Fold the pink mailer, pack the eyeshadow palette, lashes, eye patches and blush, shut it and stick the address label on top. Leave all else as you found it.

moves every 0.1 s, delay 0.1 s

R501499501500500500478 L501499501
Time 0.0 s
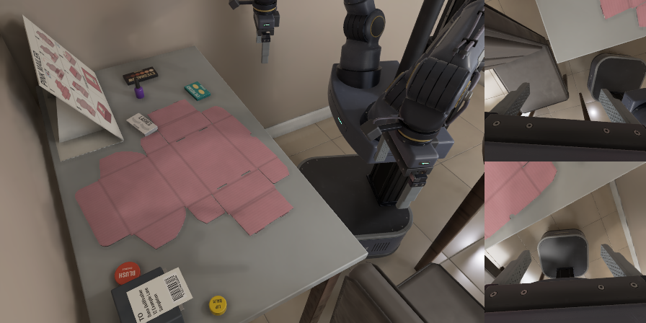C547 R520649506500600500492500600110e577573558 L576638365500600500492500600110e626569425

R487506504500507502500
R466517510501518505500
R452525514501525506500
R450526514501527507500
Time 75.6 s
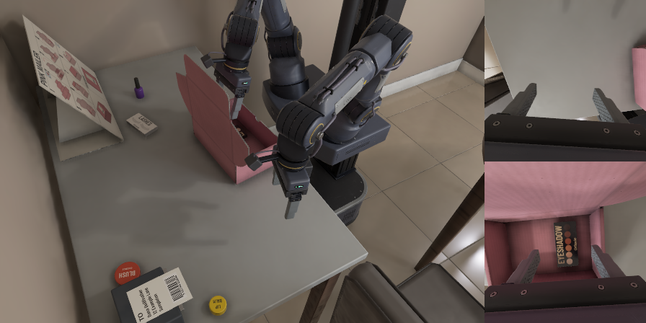C547 R491666458478597486446500584081e518596543 L526668377495600499479500598089e582600435

hold
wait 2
R501498502
R501495502e500496500 L500495501e497496501
R500491501e500491500 L500490501e497490501
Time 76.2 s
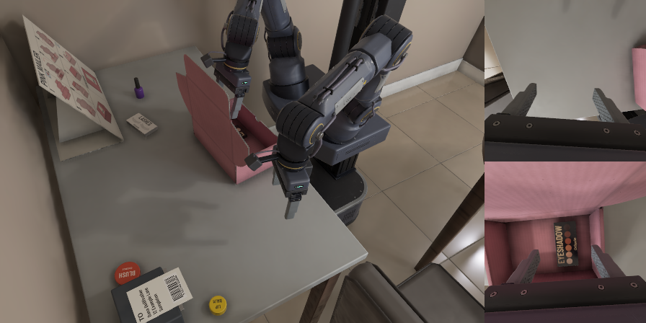C547 R491666458478597486446500584081e518596543 L526668377495600499479500598089e582600435

R500486501e499486499 L500486502e498486500
R501483501e499483499 L501482501e499483500
R500479501e500481500 L501478501e499481500
R500475501e500480500 L500474501e499480500
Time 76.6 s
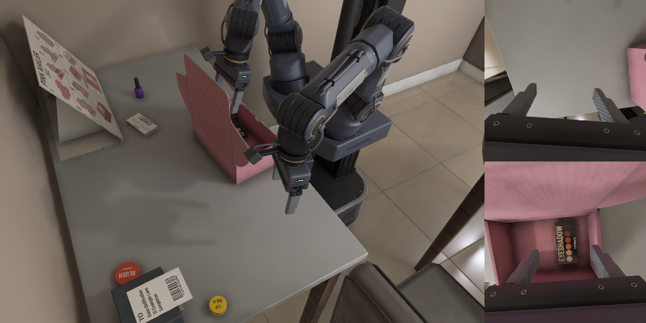C547 R491661458478597486446500584081e518590543 L526662377495600499479500598089e582594435

R500474501e500480500 L500474501e500480500
R500477501e500480500 L500477501e500480500
R501479501e500480500 L501479501e499480500
R501480502e500480500 L501479501e499480500
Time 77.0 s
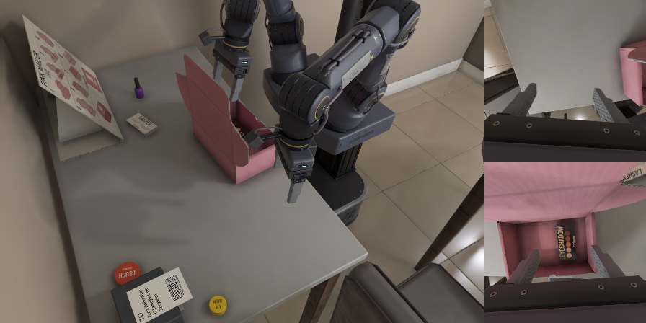C547 R491650458478597486446500584081e518581543 L526652377495600499479500598089e582585435

R500479502e500480500 L500478502e499480499
R500480501e499480499 L500480502e499480499
R500479501e499480499 L500479501e499480499
R501480501e500480499 L501479501e499480499
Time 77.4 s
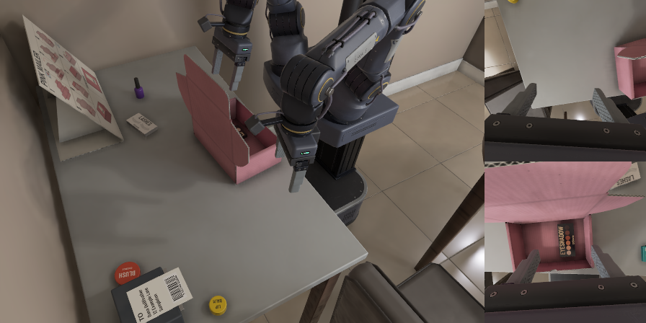C547 R491641458478597486446500584081e518572543 L526643378495600499479500598089e582576435

R501478501e500480500 L501478501e499480500
R500479501e500480500 L500479501e499480500
R500479502e499480500 L500478502e499480499
R501480502e499480500 L500479502e499480499
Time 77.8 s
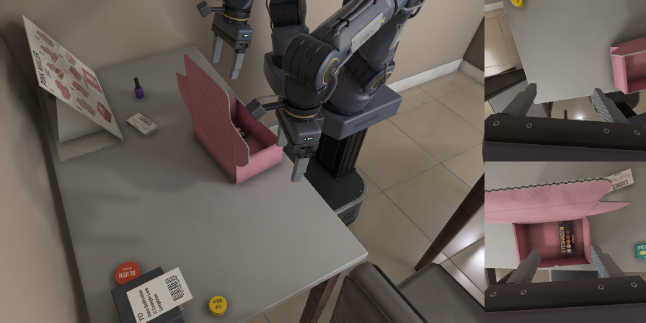C547 R491632458478597486446500584081e518563543 L526634377495600499479500598089e582567435

R500479502e500480500 L501479501e499481499
R500479501e500480499 L501480501e499481499
R501479501e500480499 L500479501e499480499
R501480501e499480499 L500479502e499480500
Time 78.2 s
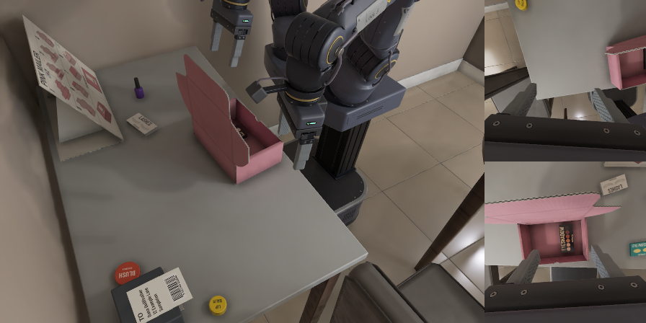C547 R491622458478597486446500584081e518552543 L526624377495600499479500598089e582556435

R500479501e499480499 L500478502e499480500
R500479502e500480500 L501478502e499480500
R500480502e500480500 L501480501e499481499
R501479501e500480499 L500479501e499481499
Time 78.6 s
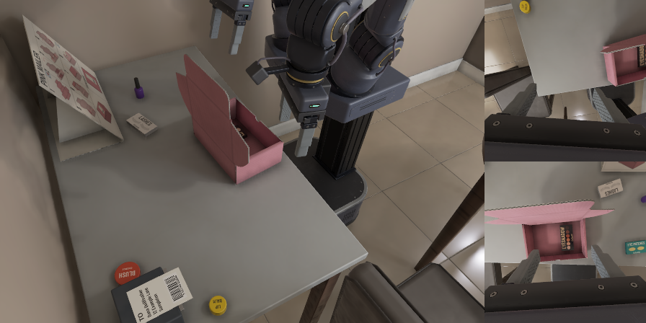C547 R491614458478597486446500584081e518545543 L526616377495600499479500598089e582549436

R500479501e499480499 L500479501e499480499
R500480502e499480500 L501479502e499480500
R500481502e499480500 L501481502e499480500
R501484502e499480499 L500483502e499480499
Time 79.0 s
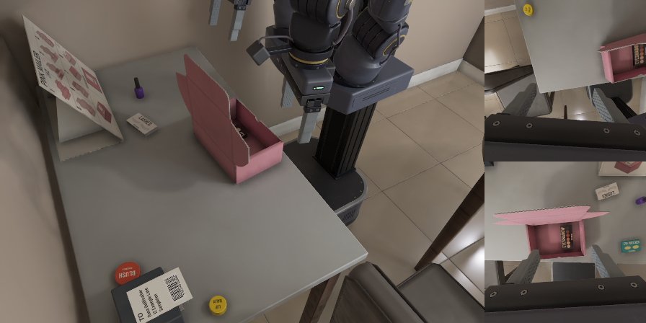C547 R491604458478597486446500584081e518534543 L526606377495600499479500598089e582538436

R501489501e499485498 L500488501e499485498
R500493501e500492499 L501493501e499493499
L501497502
R501498502
